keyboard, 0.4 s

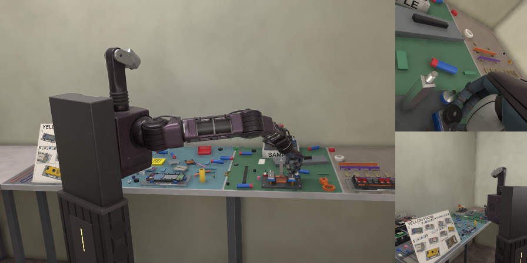R 366 613 1572, 0 100 -1, 87 0 49, 14, tips 11 26 104, 21 55 106, 5 50 103, -8 36 47, -18 36 43. Base. Camera 669, -1 26 97, 100 5 0

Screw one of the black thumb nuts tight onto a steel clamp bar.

> r1 w1 e10 x14 thumb 1 0 0 index -1 -1 -1
